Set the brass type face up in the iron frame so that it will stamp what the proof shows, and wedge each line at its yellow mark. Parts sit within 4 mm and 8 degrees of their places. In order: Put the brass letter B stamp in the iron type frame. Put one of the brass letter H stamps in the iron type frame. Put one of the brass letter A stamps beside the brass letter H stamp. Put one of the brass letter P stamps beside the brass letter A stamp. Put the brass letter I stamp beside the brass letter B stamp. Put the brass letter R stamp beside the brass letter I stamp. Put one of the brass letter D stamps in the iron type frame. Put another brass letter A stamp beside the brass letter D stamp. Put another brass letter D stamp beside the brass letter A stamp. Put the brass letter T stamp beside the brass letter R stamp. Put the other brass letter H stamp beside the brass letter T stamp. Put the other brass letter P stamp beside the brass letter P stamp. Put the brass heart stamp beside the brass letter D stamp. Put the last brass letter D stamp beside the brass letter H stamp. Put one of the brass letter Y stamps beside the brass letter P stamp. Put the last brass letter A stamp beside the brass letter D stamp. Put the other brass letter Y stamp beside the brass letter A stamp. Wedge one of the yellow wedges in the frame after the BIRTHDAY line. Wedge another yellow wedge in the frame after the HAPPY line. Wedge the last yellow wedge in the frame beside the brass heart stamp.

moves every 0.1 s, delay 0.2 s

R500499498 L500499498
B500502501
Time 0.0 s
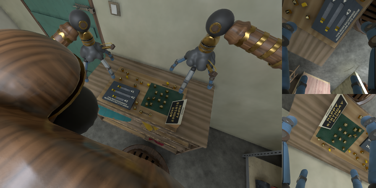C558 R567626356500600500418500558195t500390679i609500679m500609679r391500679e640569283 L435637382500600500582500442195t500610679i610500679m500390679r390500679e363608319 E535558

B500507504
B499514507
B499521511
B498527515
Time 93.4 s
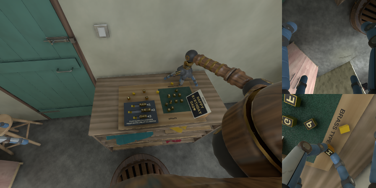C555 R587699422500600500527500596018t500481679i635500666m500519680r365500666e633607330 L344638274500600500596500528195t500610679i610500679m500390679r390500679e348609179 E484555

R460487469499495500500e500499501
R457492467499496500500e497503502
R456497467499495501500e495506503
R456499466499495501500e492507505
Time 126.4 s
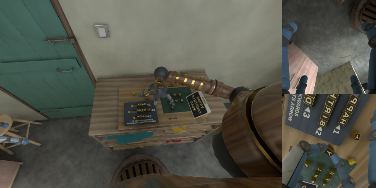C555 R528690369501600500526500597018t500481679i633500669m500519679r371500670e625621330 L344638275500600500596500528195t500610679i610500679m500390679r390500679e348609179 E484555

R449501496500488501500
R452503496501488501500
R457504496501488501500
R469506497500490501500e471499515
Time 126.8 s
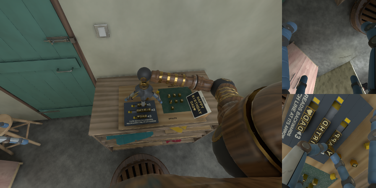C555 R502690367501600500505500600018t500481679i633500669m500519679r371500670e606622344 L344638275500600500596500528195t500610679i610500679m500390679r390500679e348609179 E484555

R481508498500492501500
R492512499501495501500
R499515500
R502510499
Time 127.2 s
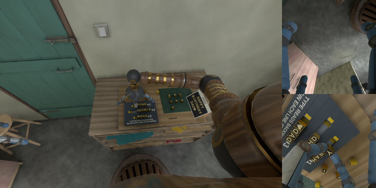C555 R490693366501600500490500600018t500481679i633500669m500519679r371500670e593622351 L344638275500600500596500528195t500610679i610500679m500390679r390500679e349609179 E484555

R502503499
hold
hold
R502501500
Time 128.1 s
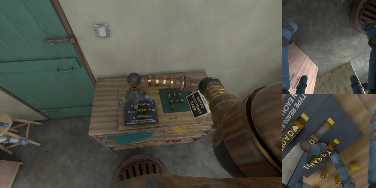C555 R490698366500600500490500599018t500481679i633500669m500519679r371500670e593625350 L344638275500600500596500528195t500610679i610500679m500390679r390500679e349609179 E484555

R503500499
R502500499
hold
hold
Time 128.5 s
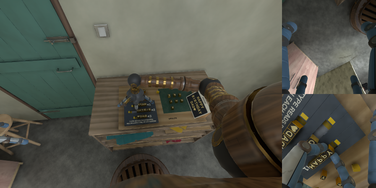C555 R491700366500600500490500599018t500481679i633500669m500519679r371500670e594625349 L344638275500600500596500528195t500610679i610500679m500390679r390500679e349609179 E484555

Rt500502499i503500498m500496498
R501500499t500501499i501500499m500498499
Rt500499500i501500500m500501500
R501497500t500499500m500501500
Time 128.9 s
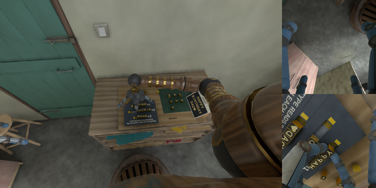C555 R491700366500600500490500599018t500481679i633500668m500519679r371500670e594625349 L344638275500600500596500528195t500610679i610500679m500390679r390500679e349609179 E484555

R501492500t500498500m500502500
R502487500t500497500i499500501m500503500
R505487506500497500500i503500498m500504500r496500498e502488507
R508488515500494500500i508500494m500503500r490500493
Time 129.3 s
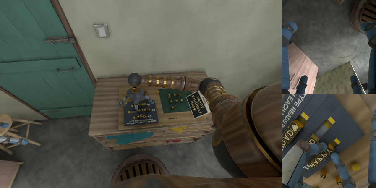C555 R491698366500600500490500599022t500479679i632500669m500521679r371500670e594625349 L344638275500600500596500528195t500610679i610500679m500390679r390500679e349609179 E484555

R513490527500493500500i510500492r488500491
R517493537500492500500i509500492r489500491
R521496544500491500500i505500495r492500494
R522498547500491500500i505500496m500499500r495500496e506483506
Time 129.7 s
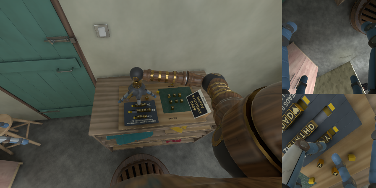C555 R495694375500600500481500598027t500477679i640500663m500524679r361500663e596619352 L344638275500600500596500528195t500610679i610500679m500390679r390500679e349609179 E484555

R521502545500491500500i503500497m500499499e504485506
R519506540500492500500i507500494e501490505
R515508529501493500500i505500496r497500497e499495503
R510509519501494500500e498498502
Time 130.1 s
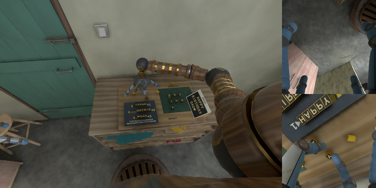C555 R503694395500600499467501594026t500477679i640500663m500523679r357500660e599613354 L344638275500600500596500528195t500610679i610500679m500390679r390500679e348609179 E484555

R505506508i503500497
R502502501501499500500
R501499499
hold
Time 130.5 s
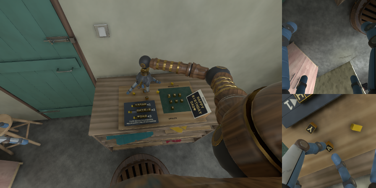C555 R507697402500600500461500592026t500477679i645500658m500523678r356500660e598611355 L344638274500600500596500528195t500610679i610500679m500390679r390500679e349609179 E484555

R501500499
R501506499500501500500
R502512499t500503500m500498500r498500498
R501513499500501501500t500505500m500496500
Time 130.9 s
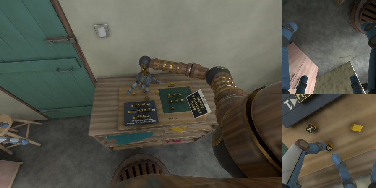C555 R507698402500600500461500592026t500477679i646500657m500523678r356500660e599611355 L344638274500600500596500528195t500610679i610500679m500390679r390500679e348609179 E484555

R501509500t500505500
R501504500t500505500m500496500
R501501499t500501500m500499500
Rt500503498i497500503m500495498r499500499
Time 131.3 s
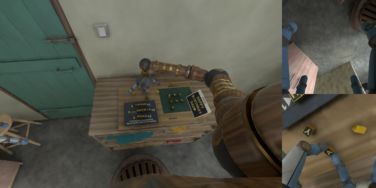C555 R507703402500600500462500592020t500481679i646500657m500520679r357500660e598614354 L344638274500600500596500528195t500610679i610500679m500390679r390500679e348609179 E484555

Ri493500506m500495497r501500501
R501499499t500505498m500493497r502500502
R501495500r502500502
R501489499500499500500i495500504m500495498r502500502
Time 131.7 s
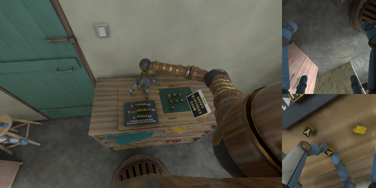C555 R507703402500600500462500592018t500481679i642500661m500520679r359500662e598614354 L344638274500600500596500528195t500610679i610500679m500390679r390500679e349609179 E484555

R499481493500494500500t500504498i494500504r502500502e502488505
R497474486500489500500e503484506
R493475477500485500500e503486505
R489481469500482500500i498500502m500494497e501490504
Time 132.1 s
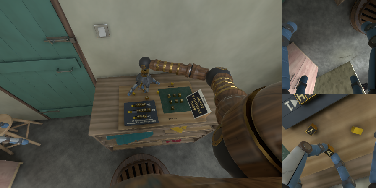C555 R506698401500600500458500591018t500482679i637500665m500520679r361500664e599612354 L344638274500600500596500528195t500610679i610500679m500390679r390500679e348609179 E484555

R487487463500481500500e499493504
R486492459499481500500
R485496458499481500500i500500499r499500499
R485498458499481500500
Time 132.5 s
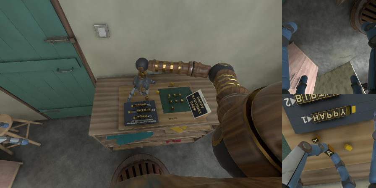C555 R501690386500600501433499575018t500482679i633500668m500520679r363500665e601607356 L344638274500600500596500528195t500610679i610500679m500390679r390500679e349609179 E484555

R486500458499482500500e490499505
R486502459500482500500i499500500e488499506
R487503462500481500500e486500506
R487505465499481500500e486501505
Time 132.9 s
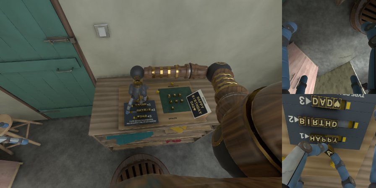C555 R494689368500600501415500552018t500482679i633500667m500520679r365500667e598607357 L344638275500600500596500528195t500610679i610500679m500390679r390500679e348609179 E484555

R491507474499484500500
R495507483499484500500
R499504491499474500500
R500501497500462501500
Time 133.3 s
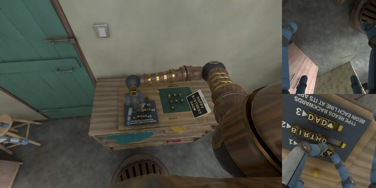C555 R489692356500600501405500530018t500482679i631500668m500520679r366500667e592607360 L344638275500600500596500528195t500610679i610500679m500390679r390500679e349609179 E484555

R501499499500454501500e494473512
R501499500499451500500
R501499500500450500500
R501499500500449500500e489472511
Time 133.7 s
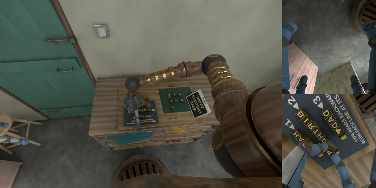C555 R488693353500600500405500467018t500482679i631500668m500520679r366500667e590600363 L344638275500600500596500528195t500610679i610500679m500390679r390500679e349609179 E484555

R502498500500450500500
R501498500500452500500
R501499499500453500500
R501499499500455500500e489479506
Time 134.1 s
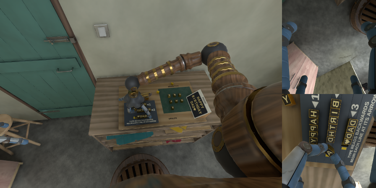C555 R489693354500600500455500411018t500482679i631500668m500520679r366500667e586587368 L344638275500600500596500528195t500610679i610500679m500390679r390500679e349609179 E484555

R501504499500468500500
R501512500500486500500
R502513499
hold
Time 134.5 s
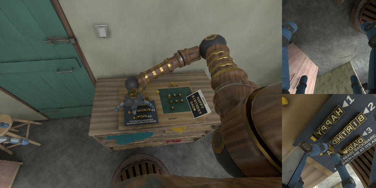C555 R489695353501600500510500400018t500482679i631500668m500520679r366500667e581580370 L344639275500600500596500528195t500610679i610500679m500390679r390500679e349609179 E484555

hold
hold
hold
R501501499
R502504499
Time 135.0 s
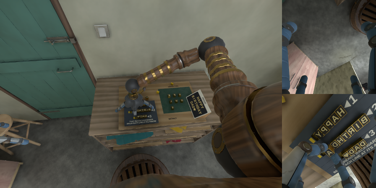C555 R489698353500600500510500401018t500482679i631500668m500520679r366500667e581582370 L344638274500600500596500528195t500610679i610500679m500390679r390500679e349609179 E484555

R503506499
R503506500
R502504500
R502502500
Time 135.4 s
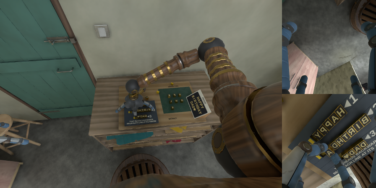C555 R489699353500600500510500401018t500482679i631500668m500520679r366500667e581583370 L344638275500600500596500528195t500610679i610500679m500390679r390500679e349609179 E484555

hold
R502500499
hold
hold
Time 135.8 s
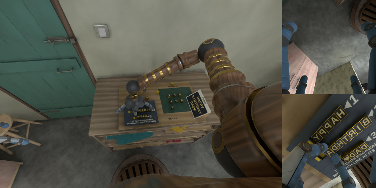C555 R489701353500600500510500401018t500482679i631500668m500520679r366500667e581584370 L344638275500600500596500528195t500610679i610500679m500390679r390500679e349609179 E484555

Rt500503499m500495498r497500498
R501500500t500501499m500498499r499500499
Rt500499500m500501500r501500500
R501497499t500499500m500501500r501500501
R501492499t500498500m500502500r502500502
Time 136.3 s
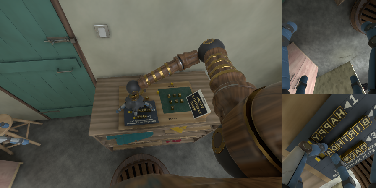C555 R490701353500600500510500401018t500482680i631500668m500520679r364500666e581584370 L344638275500600500596500528195t500610679i610500679m500390679r390500679e349609179 E484555

R501488500500501500500t500498500m500503500r503500502e502490502
R503486502500506500500t500496500i502500499r499500499e504491501
R506487505500511500500i508500495r493500494e509494499
R509490510500515500500t500498499i511500493r488500491
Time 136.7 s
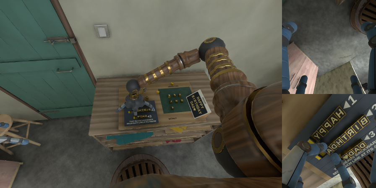C555 R490699353500600500510500401022t500480680i631500668m500521679r365500667e582582370 L344638275500600500596500528195t500610679i610500679m500390679r390500679e349609179 E484555

R512493514500517500500i510500493r490500493
R514495517500518500500i507500494m500500499
R515497518500518500500r494500495
R515499518500518501500i503500497r493500494
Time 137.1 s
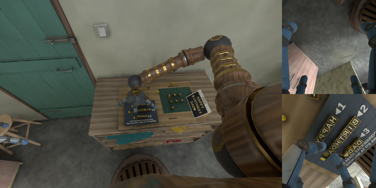C555 R493693358500600500488500401027t500477679i642500661m500524679r362500665e587580369 L344638275500600500596500528195t500610679i610500679m500390679r390500679e349609179 E484555

R515499519500518501500i505500496
R516499519500518500500e512500495
R515500519500518500500
R515500519500518500500i501500499
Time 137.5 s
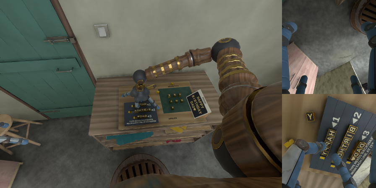C555 R499692366499600500461500408027t500477679i642500661m500524678r355500659e595581366 L344638275500600500596500528195t500610679i610500679m500390679r390500679e349609179 E484555

R515500518500518500500
R516500519501518500500
R515502518501517500500
R514504518500517500500
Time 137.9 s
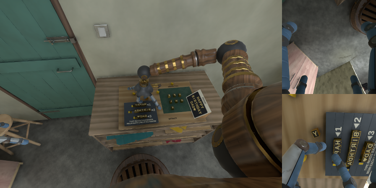C555 R505693375500600499437499423027t500477679i646500658m500524678r354500658e601582363 L344638275500600500596500528195t500610679i610500679m500390679r390500679e349609179 E484555

R513506515500518500500e504505497
R510509511500516500500
R507509507501512500500
R504506503501507500500
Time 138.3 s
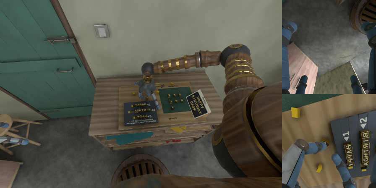C555 R511695383500600499418499443027t500477679i646500658m500524678r354500658e605585361 L344638274500600500596500528195t500610679i610500679m500390679r390500679e348609179 E484555

hold
R500500499500500500500
hold
R501500499
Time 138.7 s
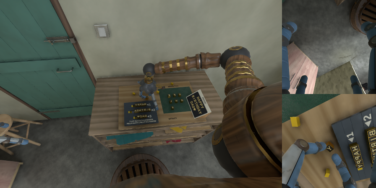C555 R513698385500600500412500453027t500477679i646500658m500524678r354500658e606587360 L344638274500600500596500528195t500610679i610500679m500390679r390500679e348609179 E484555

R501506499
R500512499500501500500t500502500m500498500
R500513499t500504500m500496500
R501509499t500504500
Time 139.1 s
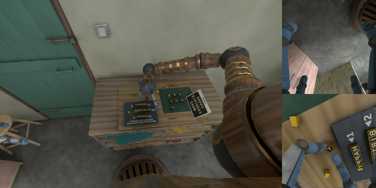C555 R513699385500600500412500453027t500477679i646500658m500524678r354500658e606588360 L344638274500600500596500528195t500610679i610500679m500390679r390500679e349609179 E484555

R501504499t500504500m500496500
Rt500505500m500495500
Rt500501500m500499500
Rt500502498i497500502m500495497r502500502
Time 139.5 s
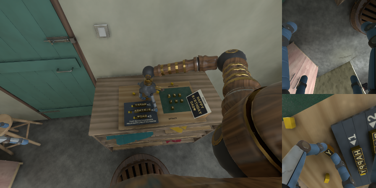C555 R512703385500600500411500454020t500480679i646500658m500520679r354500658e605591359 L344638274500600500596500528195t500610679i610500679m500390679r390500679e349609179 E484555

Ri495500505r504500504
R501496500t500505498i493500506m500493497r506500505
R501489499500499500500i492500506m500495498r505500504
R499480496500494500500r504500503
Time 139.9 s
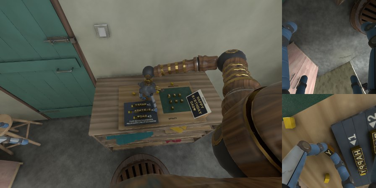C555 R512703385500600500411500454019t500481679i643500660m500519678r356500659e605591360 L344638274500600500596500528195t500610679i610500679m500390679r390500679e349609179 E484555

R495474493500489500500i495500503r505500503e499481505
R491475489500485500500i496500503m500494497r505500504e494481507
R488481485500483500500r506500504e491486507
R485487482500482500500e489491507
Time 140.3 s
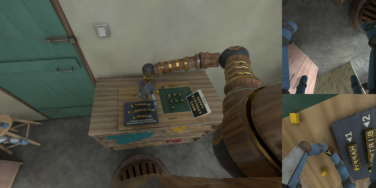C555 R511695383500600500416500446018t500482679i635500666m500519679r362500664e605586360 L344638274500600500596500528195t500610679i610500679m500390679r390500679e348609179 E484555

R484492480500482500500e485493508
R484496480500482500500
R483499479499482500500
R484500479499482500500
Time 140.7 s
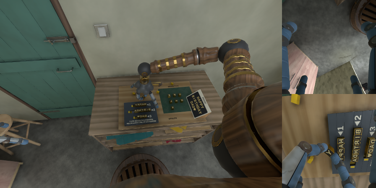C555 R504689376500600500433500425018t500482679i632500668m500519679r368500668e601580364 L344638274500600500596500528195t500610679i610500679m500390679r390500679e348609179 E484555

R484499479500482500500
R484499480500482501500
R483500480500482501500e480497507
R484500480500482500500
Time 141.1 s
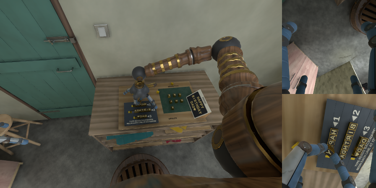C555 R497689367500600500457500410018t500482679i632500668m500519679r368500668e593580367 L344638274500600500596500528195t500610679i610500679m500390679r390500679e349609179 E484555

R484500480500482500500
R485503481500482500500
R487505483500482500500
R491506487499484501500
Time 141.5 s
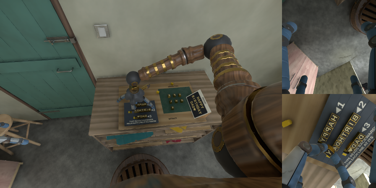C555 R490690360500600500480500402018t500482679i632500668m500519679r368500668e584579370 L344638274500600500596500528195t500610679i610500679m500390679r390500679e349609179 E484555

R494508492499487501500
R498513496500493500500
R500515498
R501510499
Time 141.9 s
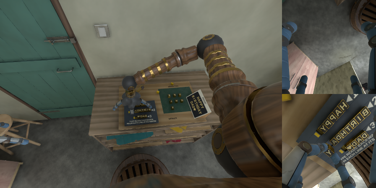C555 R484693353500600499509499400018t500482679i632500668m500519679r368500668e578580371 L344638275500600500596500528195t500610679i610500679m500390679r390500679e349609179 E484555

hold
hold
hold
R502501500
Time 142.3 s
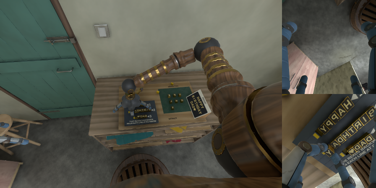C555 R484698353500600500510499401018t500482679i632500668m500519679r368500668e577583371 L344638274500600500596500528195t500610679i610500679m500390679r390500679e349609179 E484555

R503503500
R503505500
R502505499501499501500
R503504499
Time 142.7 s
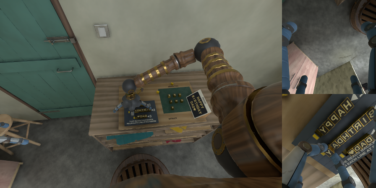C555 R484699353500600500510500400018t500482679i632500668m500519679r368500668e577584371 L344638275500600500596500528195t500610679i610500679m500390679r390500679e349609179 E484555

R503503499500500500500
hold
R502500499
hold
